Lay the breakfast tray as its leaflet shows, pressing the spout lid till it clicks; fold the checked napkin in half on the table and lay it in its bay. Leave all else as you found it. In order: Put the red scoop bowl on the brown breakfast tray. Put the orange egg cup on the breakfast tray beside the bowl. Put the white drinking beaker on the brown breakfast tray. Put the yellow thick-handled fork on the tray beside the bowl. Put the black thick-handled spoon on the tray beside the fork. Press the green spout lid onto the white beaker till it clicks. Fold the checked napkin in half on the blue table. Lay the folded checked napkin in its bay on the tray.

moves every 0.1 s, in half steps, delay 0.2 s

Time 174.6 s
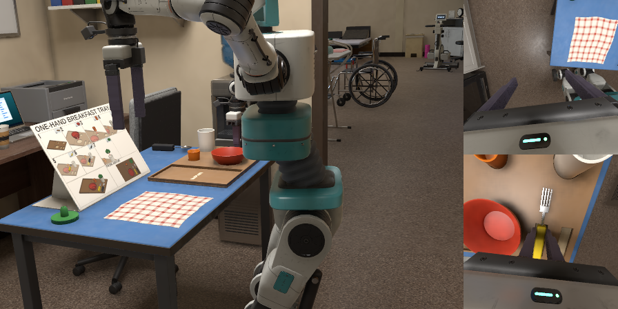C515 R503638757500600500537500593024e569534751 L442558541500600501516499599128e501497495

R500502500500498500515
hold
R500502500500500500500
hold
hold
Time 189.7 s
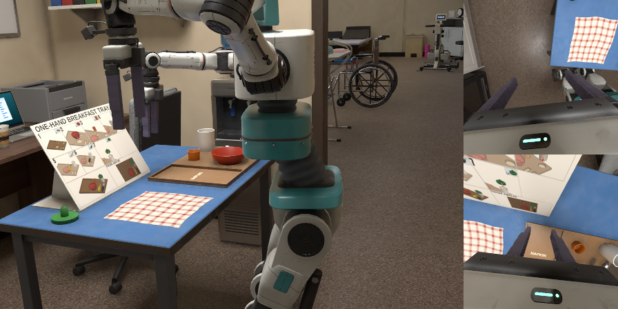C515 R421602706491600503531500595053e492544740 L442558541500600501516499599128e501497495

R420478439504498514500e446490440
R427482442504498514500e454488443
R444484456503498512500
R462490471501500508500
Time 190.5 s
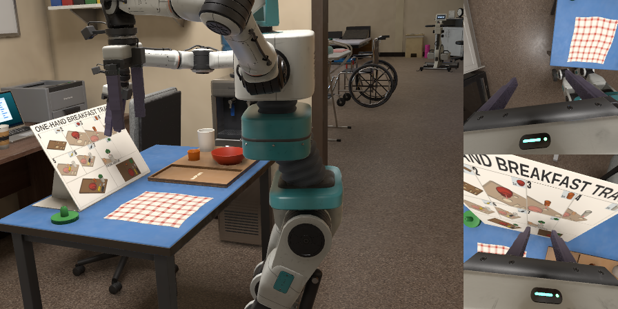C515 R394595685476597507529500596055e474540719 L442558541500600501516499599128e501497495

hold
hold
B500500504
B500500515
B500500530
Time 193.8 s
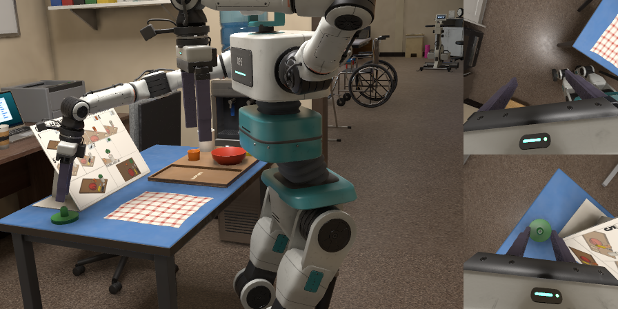C515 R371625607474597497487500599055e439553665 L483558506500600501473499596128e556497489

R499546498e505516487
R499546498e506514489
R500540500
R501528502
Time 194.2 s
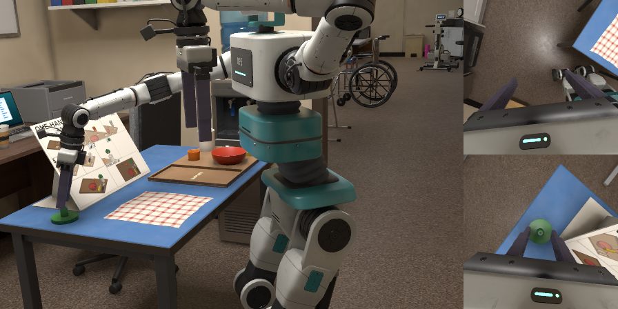C515 R371631607474597497487500599055e440556663 L483558506500600501472499596128e556497489

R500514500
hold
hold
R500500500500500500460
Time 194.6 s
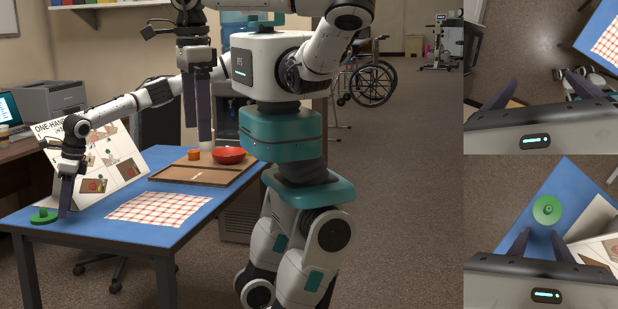C515 R371638607474597497487500599055e441558662 L483558506500600501472499596128e556497489

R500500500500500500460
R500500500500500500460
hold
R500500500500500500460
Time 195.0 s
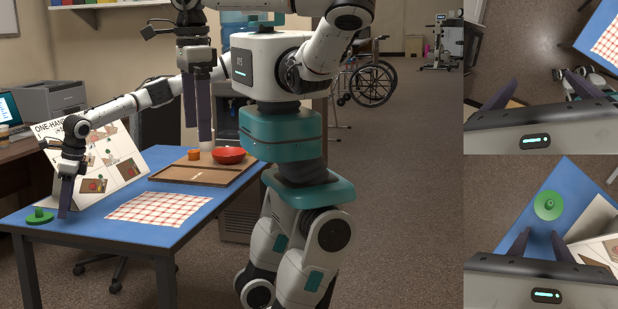C515 R371638607474597497487500599055e441559662 L483558506500600501472499596128e556497489

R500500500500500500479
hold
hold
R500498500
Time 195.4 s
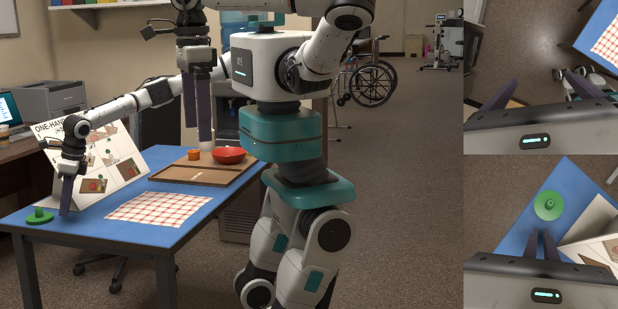C515 R371638607474597497487500599010e441559662 L483558506500600501472499596128e556497489

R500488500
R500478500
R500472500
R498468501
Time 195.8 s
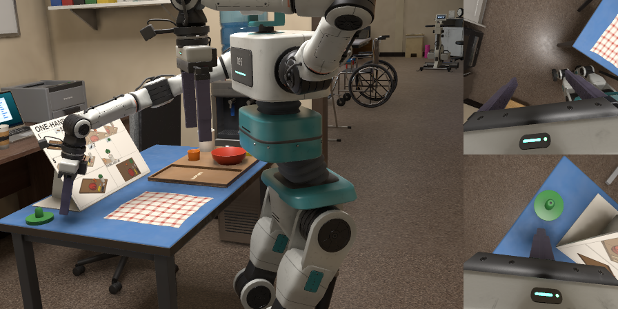C515 R371637607474597497487500599000e440558662 L483558506500600501472499596128e556497489

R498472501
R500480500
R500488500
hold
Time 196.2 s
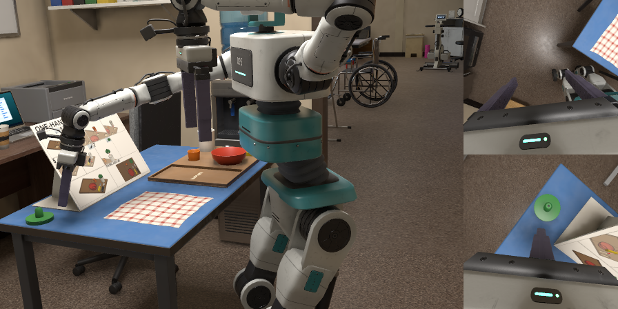C515 R371631607474597497487500599000e439555664 L483558506500600501472499596128e556497489

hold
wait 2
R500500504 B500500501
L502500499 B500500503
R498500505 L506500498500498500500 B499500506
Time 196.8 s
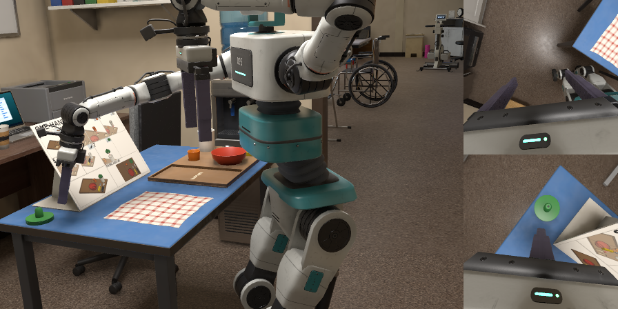C515 R371629607474597497487500599000e439555664 L483558506500600501472499596128e556497489

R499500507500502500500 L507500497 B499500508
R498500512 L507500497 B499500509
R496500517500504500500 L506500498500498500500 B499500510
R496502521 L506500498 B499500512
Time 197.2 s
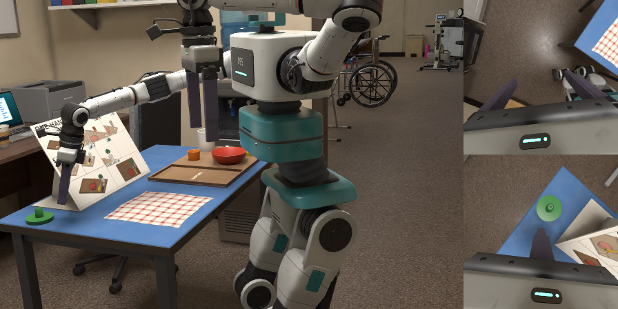C515 R371629605474597496485500599000e439555663 L487558504500600501470499595128e560498489

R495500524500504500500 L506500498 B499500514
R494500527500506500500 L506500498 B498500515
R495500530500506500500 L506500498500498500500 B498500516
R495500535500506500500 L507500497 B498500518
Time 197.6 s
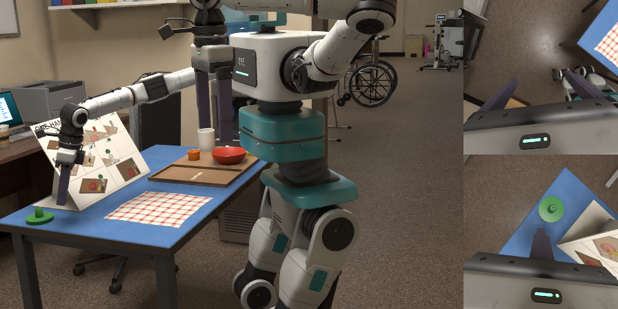C515 R371629604474597496485500599000e437555663 L493558502500600501465499594128e566499490

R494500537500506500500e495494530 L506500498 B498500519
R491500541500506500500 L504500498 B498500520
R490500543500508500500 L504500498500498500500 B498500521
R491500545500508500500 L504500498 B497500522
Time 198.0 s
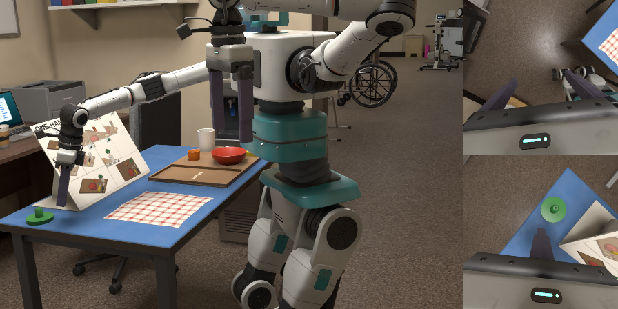C515 R372629602474597496484500599000e435555664 L502558499499600501459499591128e575500491

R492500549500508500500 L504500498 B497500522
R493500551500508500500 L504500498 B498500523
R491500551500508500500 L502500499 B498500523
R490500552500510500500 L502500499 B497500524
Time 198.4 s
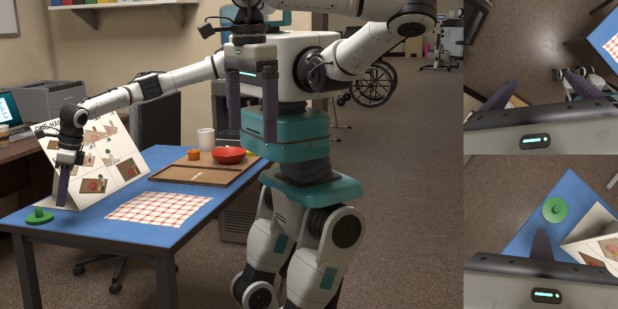C515 R372629601474596496483500599000e432555665 L512558497499600501452499588128e585501494

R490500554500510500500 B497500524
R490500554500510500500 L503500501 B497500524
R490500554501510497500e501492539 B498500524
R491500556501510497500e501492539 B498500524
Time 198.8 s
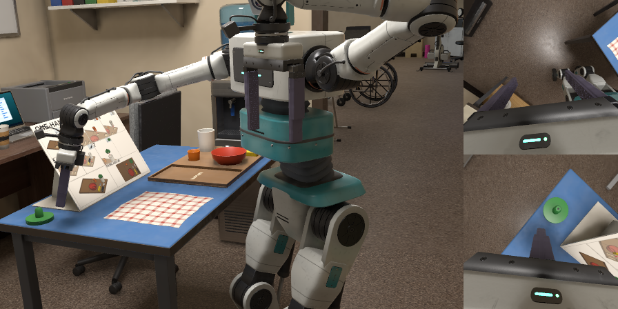C515 R372629601474596495483500599000e430555666 L522558495499600501446499584128e595502497

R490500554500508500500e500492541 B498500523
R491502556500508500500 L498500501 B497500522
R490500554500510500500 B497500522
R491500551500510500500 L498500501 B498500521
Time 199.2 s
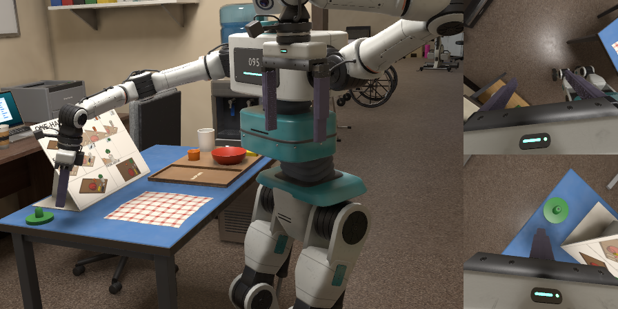C515 R372629601474597496483500598000e427554667 L532559494499600501440499580128e605502502

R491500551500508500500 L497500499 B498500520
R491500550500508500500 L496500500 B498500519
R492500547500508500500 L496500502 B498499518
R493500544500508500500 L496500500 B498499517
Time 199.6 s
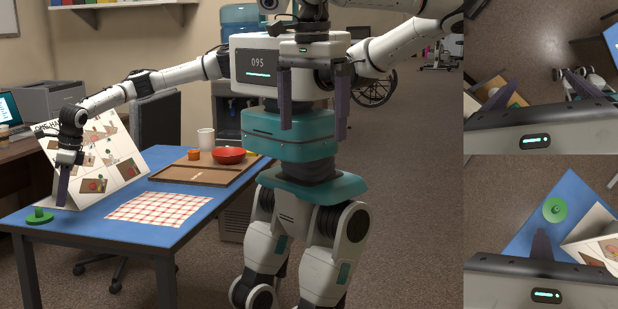C515 R371629602474597496483500599000e426553669 L540558494499600501435499576128e613501506

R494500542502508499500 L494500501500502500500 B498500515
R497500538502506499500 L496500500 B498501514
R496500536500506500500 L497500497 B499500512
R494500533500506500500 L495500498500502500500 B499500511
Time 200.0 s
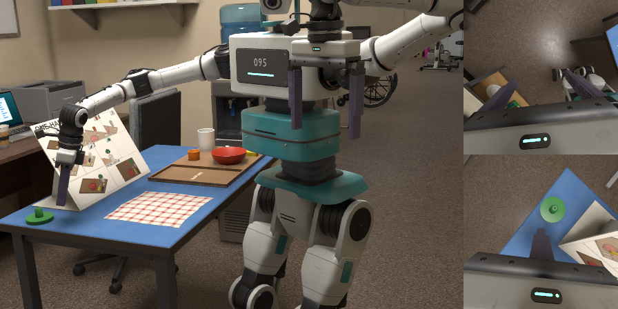C515 R371629603474597496484500599000e425552671 L546558495499600501432499573128e619500511

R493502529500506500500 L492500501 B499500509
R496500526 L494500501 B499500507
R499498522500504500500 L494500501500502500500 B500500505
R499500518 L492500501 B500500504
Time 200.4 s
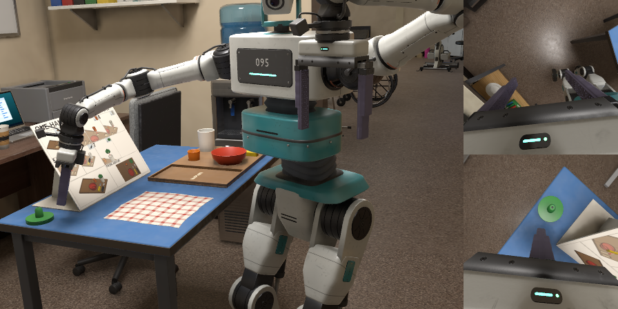C515 R371629605474597496485500599000e424552672 L549558495499600501430499572128e622499513

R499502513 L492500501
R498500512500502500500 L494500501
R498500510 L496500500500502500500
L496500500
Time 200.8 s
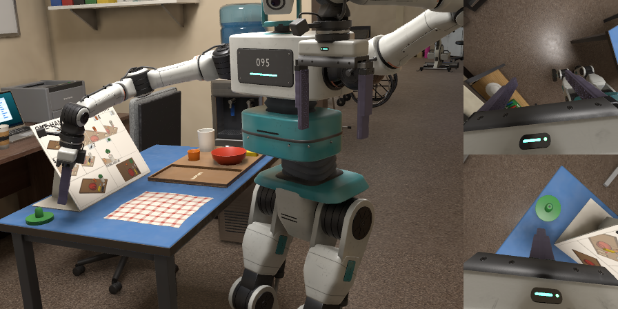C515 R371629607474597497486500599000e424551674 L549558495499600501430499572128e622498514

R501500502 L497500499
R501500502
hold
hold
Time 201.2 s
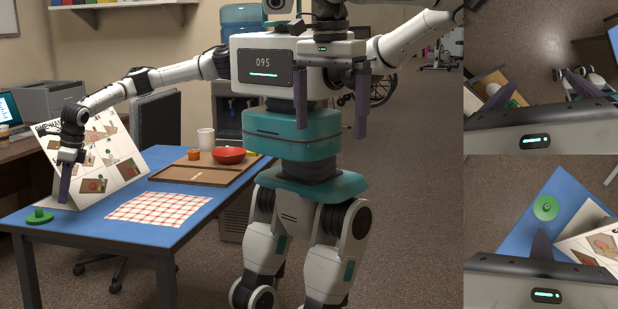C515 R371629608474597497487500599000e424551675 L548558495499600501431499572128e621497514

R491496499500508500510
R478490500500516500522
R467486499500526500500
R458484498500532500528
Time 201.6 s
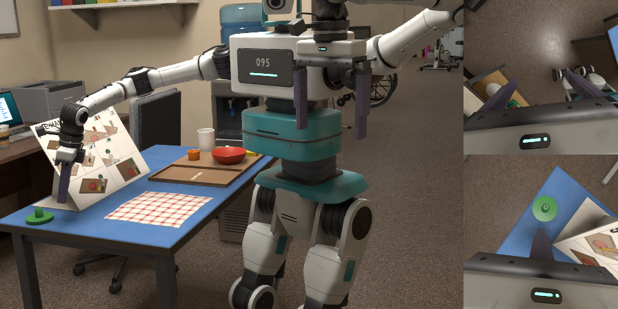C515 R370629608474597498491500600000e424551674 L548558495499600501431499572128e621497514

R455480497500536500500
R454480498500536500514
R455482497500534500500
R460486497501532502504
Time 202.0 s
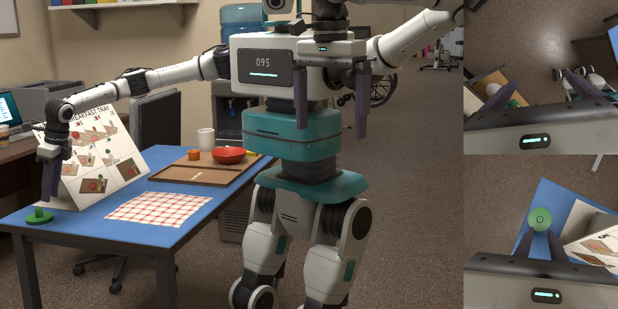C515 R361625608475597504516500599047e423551666 L548558495499600500431499572128e621497514

R471502499501524502500
R483516501501514502500
R492516501
R496506502500502500500
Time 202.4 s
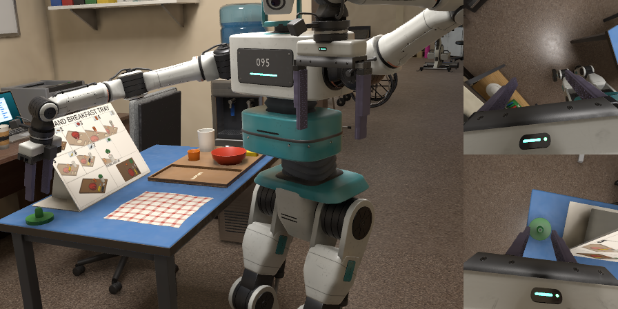C515 R353624607476597509536500593056e422551655 L548558495499600501431499572128e621497514

hold
hold
R499518498
R498536501
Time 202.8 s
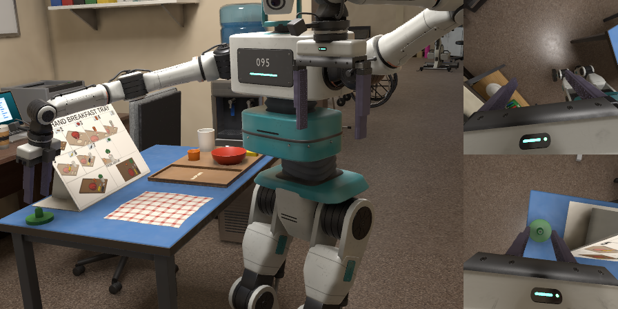C515 R352625608477597510538500593056e422552652 L548558495499600501431499572128e621497514

R498546501
R498546501
R502540499
R502528499
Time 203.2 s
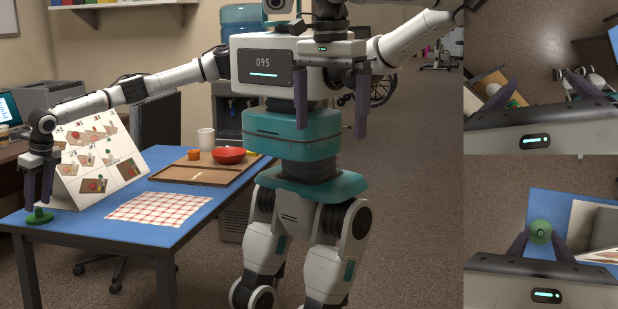C515 R352633608477597510538500593056e423554651 L548558495499600501431499572128e621497514

R500514500
hold
R500500500
R500500500500500500460
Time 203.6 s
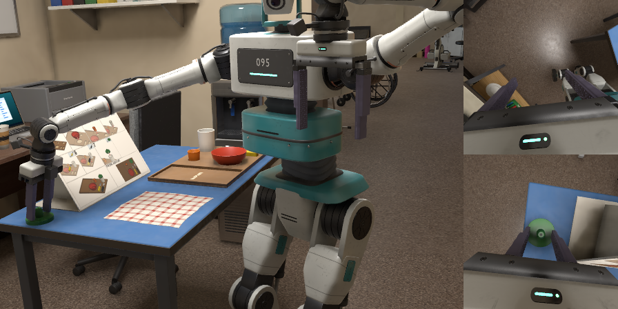C515 R352638607476597510537500593056e424557649 L548558495499600501431499572128e621497514

R500500500500500500460
R500500500500500500460
hold
R500500500500500500460
hold
R500498500
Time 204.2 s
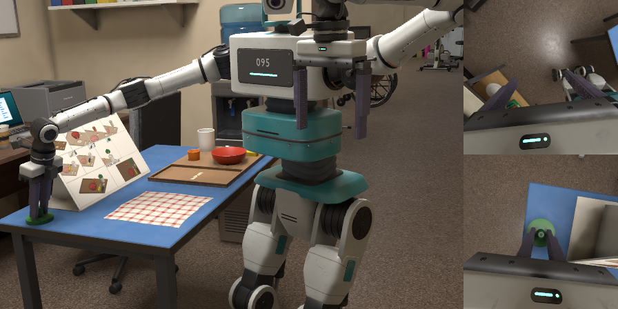C515 R352638608476597510537500593023e424557649 L548558495499600501431499572128e621497514

R500490500
R500478500
R500470500
R498468501e496480510
